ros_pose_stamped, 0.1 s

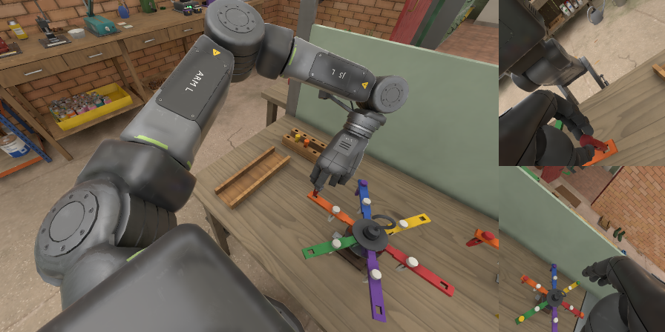R 416 -287 509, 0 0 -100, 100 0 0, 96, tips 15 -12 123, 21 106 124, 4 106 125, -13 107 122, -28 104 102. L 397 148 180, -1 1 -100, 100 5 -1, 10, tips 15 -34 124, 24 -57 125, 7 -60 126, -10 -43 56, -22 -42 51. Base. Head 45 48. Camera 59 54 588, 45 47 -75, 71 -71 -2
right_pose: {position: {x: 0.4157, y: -0.2870, z: 0.5095}, orientation: {x: 0.707, y: 0.707, z: 0.000, w: 0.001}}
right_gripper: {position: 0.0960}
right_thumb: {thumb_x: 0.0150, thumb_y: -0.0120, thumb_z: 0.1231}
right_index: {index_x: 0.0211, index_y: 0.1056, index_z: 0.1242}
right_middle: {middle_x: 0.0040, middle_y: 0.1063, middle_z: 0.1253}
right_ring: {ring_x: -0.0125, ring_y: 0.1067, ring_z: 0.1216}
right_little: {little_x: -0.0281, little_y: 0.1044, little_z: 0.1022}
left_pose: {position: {x: 0.3970, y: 0.1480, z: 0.1797}, orientation: {x: -0.688, y: -0.725, z: -0.002, w: 0.006}}
left_gripper: {position: 0.0096}
left_thumb: {thumb_x: 0.0145, thumb_y: -0.0337, thumb_z: 0.1244}
left_index: {index_x: 0.0242, index_y: -0.0571, index_z: 0.1251}
left_middle: {middle_x: 0.0067, middle_y: -0.0596, middle_z: 0.1258}
left_ring: {ring_x: -0.0099, ring_y: -0.0433, ring_z: 0.0561}
left_little: {little_x: -0.0218, little_y: -0.0417, little_z: 0.0505}
base: {forward: 0.0000, left: 0.0000, turn_left: 0.000}
head: {pan: 0.786, tilt: 0.839}

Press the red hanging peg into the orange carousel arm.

left_pose: {position: {x: 0.3973, y: 0.1479, z: 0.1659}, orientation: {x: -0.689, y: -0.725, z: -0.002, w: 0.006}}
left_gripper: {position: 0.0000}
left_thumb: {thumb_x: 0.0171, thumb_y: -0.0530, thumb_z: 0.1180}
left_index: {index_x: 0.0219, index_y: -0.0472, index_z: 0.1212}
left_middle: {middle_x: 0.0060, middle_y: -0.0494, middle_z: 0.1215}
left_ring: {ring_x: -0.0100, ring_y: -0.0435, ring_z: 0.0560}
left_little: {little_x: -0.0214, little_y: -0.0417, little_z: 0.0505}
head: {pan: 0.784, tilt: 0.838}
